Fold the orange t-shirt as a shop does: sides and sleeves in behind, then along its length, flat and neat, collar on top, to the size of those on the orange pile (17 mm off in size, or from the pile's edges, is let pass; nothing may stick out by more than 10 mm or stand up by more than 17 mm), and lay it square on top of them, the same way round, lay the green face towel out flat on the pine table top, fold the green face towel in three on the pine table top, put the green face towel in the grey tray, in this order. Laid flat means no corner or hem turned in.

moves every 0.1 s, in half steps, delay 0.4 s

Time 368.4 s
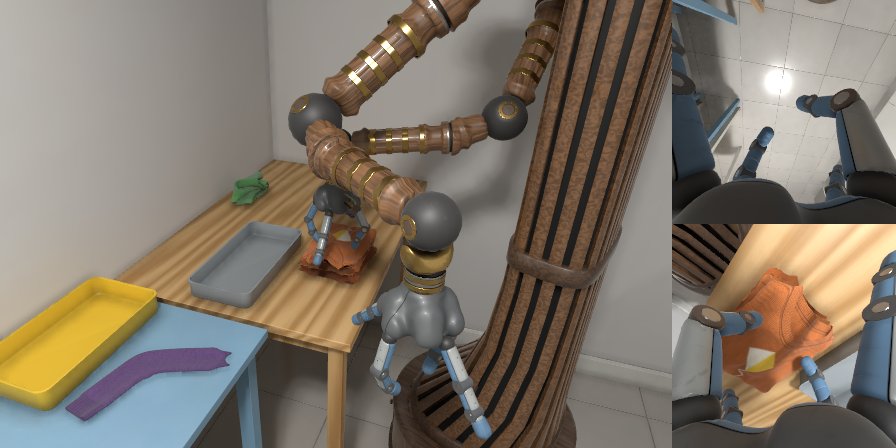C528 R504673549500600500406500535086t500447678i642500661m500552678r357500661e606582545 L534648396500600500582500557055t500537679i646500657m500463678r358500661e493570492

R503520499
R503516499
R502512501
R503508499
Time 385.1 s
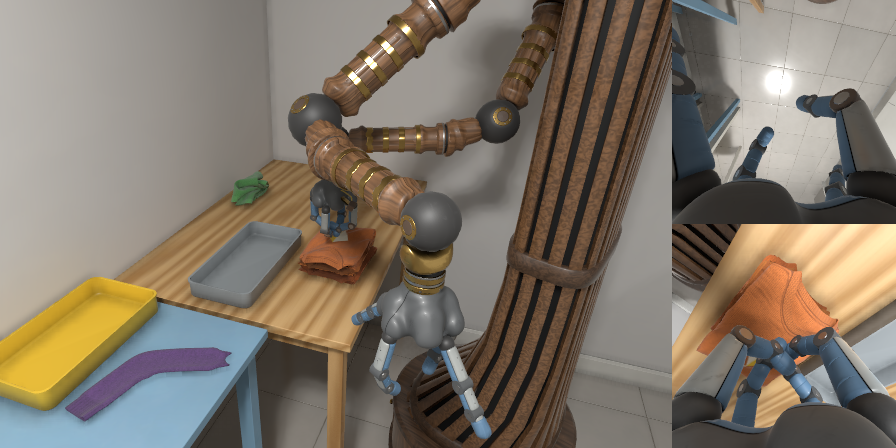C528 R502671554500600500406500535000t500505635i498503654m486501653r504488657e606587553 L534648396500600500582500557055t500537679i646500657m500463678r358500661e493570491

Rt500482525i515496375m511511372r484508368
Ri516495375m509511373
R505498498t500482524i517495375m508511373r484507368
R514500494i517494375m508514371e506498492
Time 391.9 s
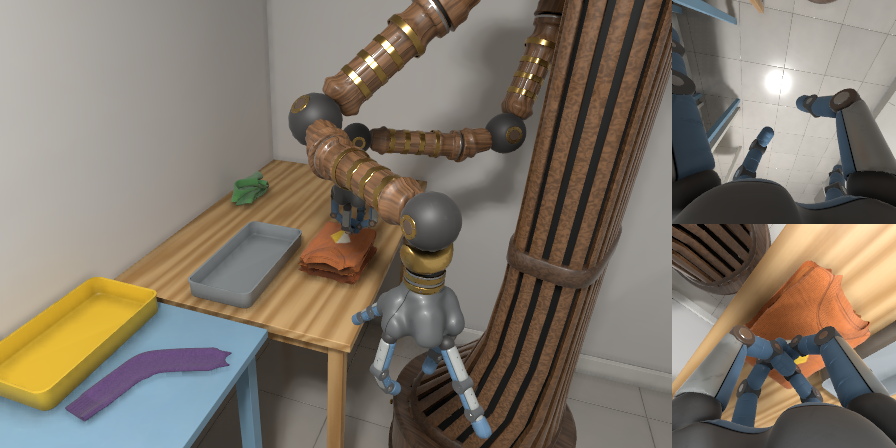C528 R516671557500600500406500534000t500505634i499503653m487502653r505488655e619601574 L534648396500600500582500557055t500537679i646500657m500463678r358500661e493570491

R481506507t500481525i516495376m507515373
R469510509t500481525i516494376m508513373
R461512512t500481526i516495376m507511374
R460512510t500481526i516494376m507514372
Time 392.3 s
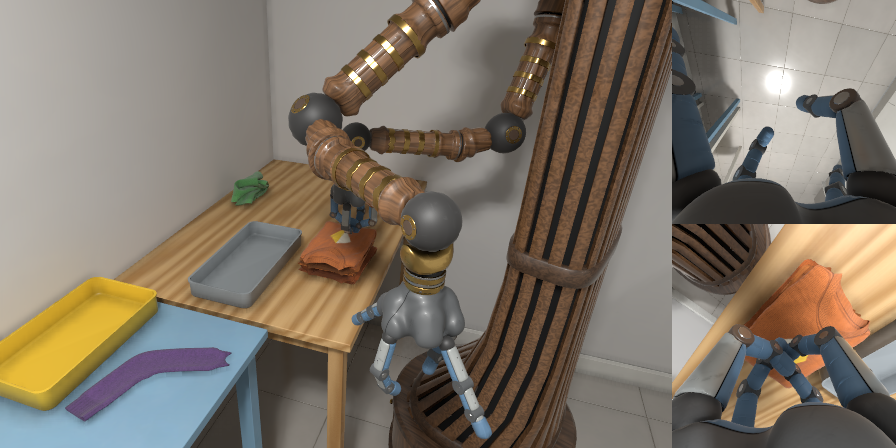C528 R516671557500600500406500534000t500504634i499503653m487501652r505488655e619601574 L534648396500600500582500557055t500537679i646500657m500463678r358500661e493570491

R465510508i516495376m507511374
R477514507t500483525i516494376m508513373r483506370
R492522503i516495376m507513373r483507370
R502530501t500483526i516494376m508510372
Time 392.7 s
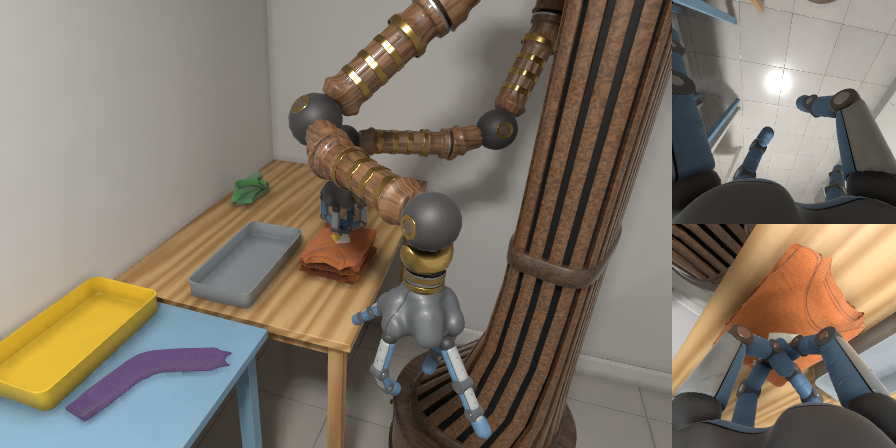C528 R508674560501600500406501535000t500502632i499503653m487502652r505489654e612597571 L534648396500600500582500557055t500537679i646500657m500463678r358500661e493570491

R504528502t500482527i516495376m507512374r483506370
R504526502t500481530i516494376m508512373r483507370
R503522499t500484528i514495376m509512374r483509370
R503516499t500486528i513495376m511512373
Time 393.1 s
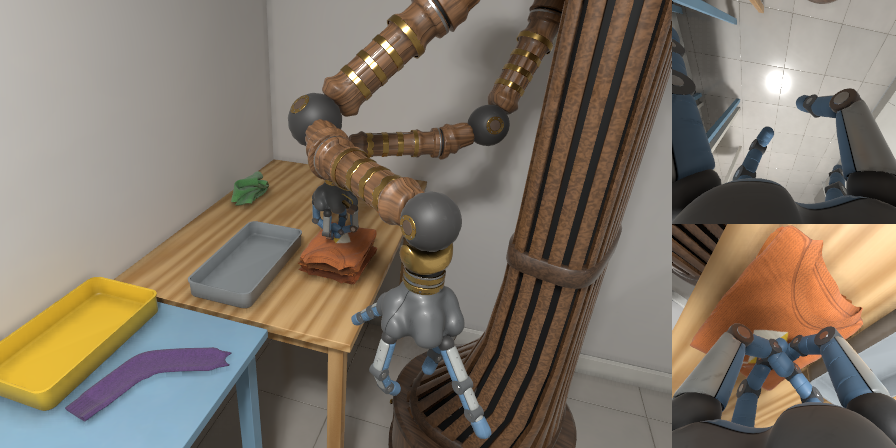C528 R503679560501600500406501534000t500501631i499503653m487502652r505488654e606594570 L534648396500600500582500557055t500537679i646500657m500463678r358500661e493570491

R503510499t500486527i514497375m510520372r472510368
R504508500t500487528i524497372m512532371r462511369
R504508502i532498372m510533370r461512368
Rt500487528m511530369
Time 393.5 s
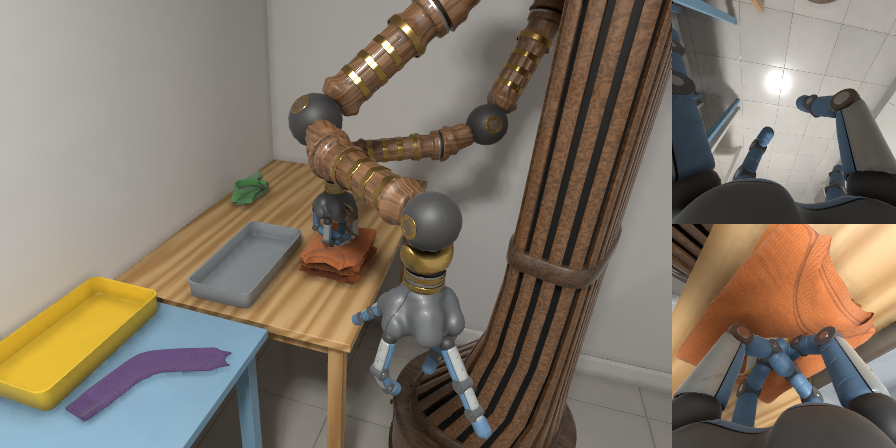C528 R503685560500600500406500534000t500502632i499503653m487502652r505488654e605594571 L534648396500600500582500557055t500537679i646500657m500463678r358500661e493570491

Rt500486529i532500372m511532371r461511368
R506502501t500486529i531500372m510531372
R506494501t500486528i531501372m509532370
R504482500t500486528m509530369e500498491
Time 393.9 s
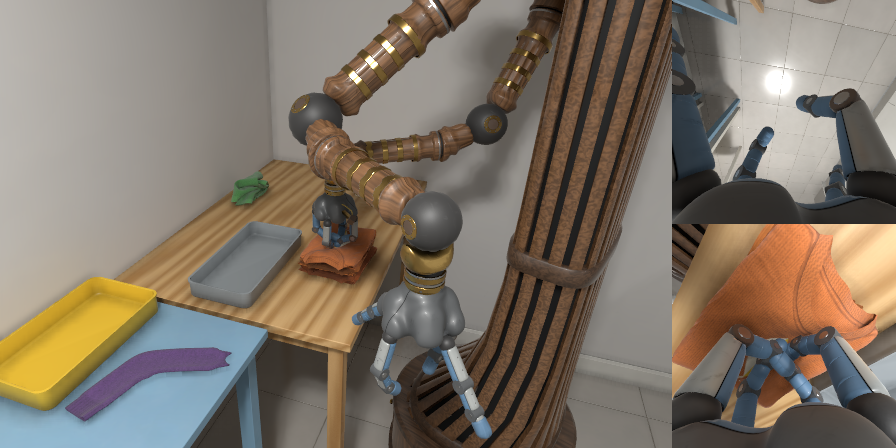C528 R503686560500600500406500534000t500504633i499503653m487501652r505488654e605594571 L534648396500600500582500557055t500537679i646500657m500463678r358500661e493570491

R504468500t500485528i531502372m510532371e501498489
R504460500t500485528i524501372m512518372r461510368e502498492
R504458502t500486528i513499374m514513372r476513368
R502468501i510498375m515507372r480515369
R502484501i509498375m514508374r482515369
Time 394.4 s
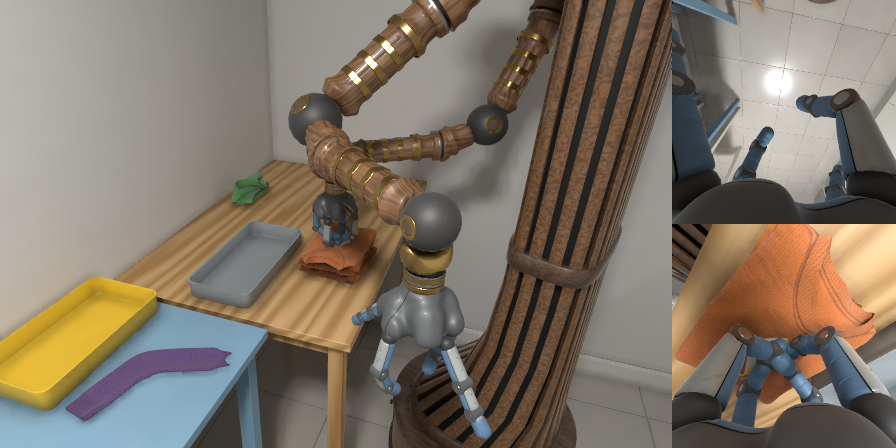C528 R503684560500600500406500535000t500506635i499503653m487501652r505488654e606594571 L534648396500600500582500557055t500537679i646500657m500463678r358500661e493570491

Rt500486528i510497376m514511372r482513369
Rt500485528i510498376m514510373
Ri511496376m513509374r483512369
R507498508t500484527i512497376m513508372r483511369
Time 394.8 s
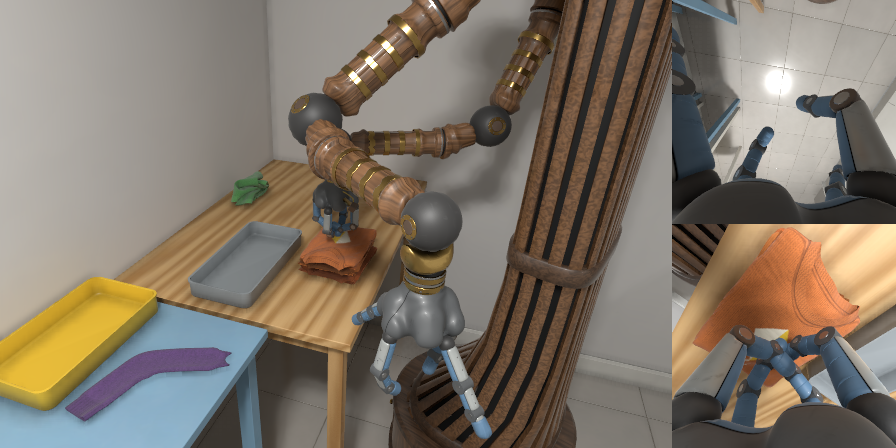C528 R503676560500600500406500534000t500505634i499503653m487502652r505488655e607595570 L534648396500600500582500557055t500537679i646500657m500463678r358500661e493570491

R515498519i512496376m511510374
R525500532i513496376m512509372r483510369
R531500542t500483526i513495376m511512373r483509369
R531500542i514495376m509512372
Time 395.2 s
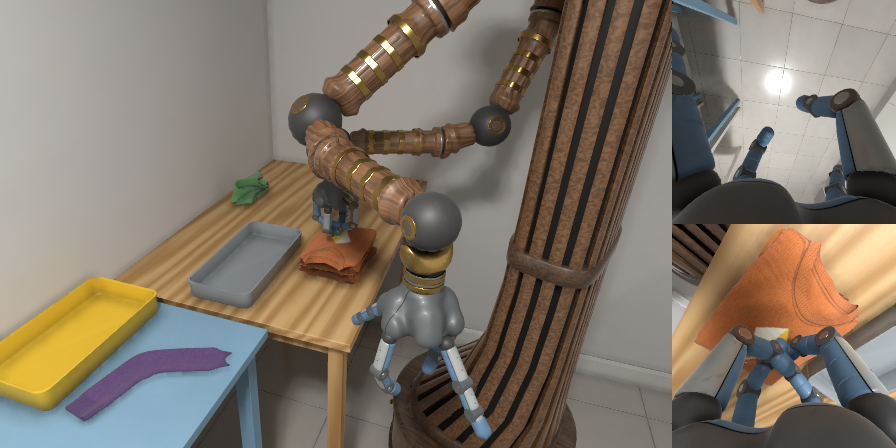C528 R503675561500600500406500534000t500505634i499503653m487502652r505489655e607595570 L534648396500600500582500557055t500537679i646500657m500463678r358500661e493570491

R527500535t500482526i515494376m510513373r483508369
R517508524i515495376m508513372r483507370
R508522511t500482525i516494376m507510372
R504532502t500481525m508513373r483507370
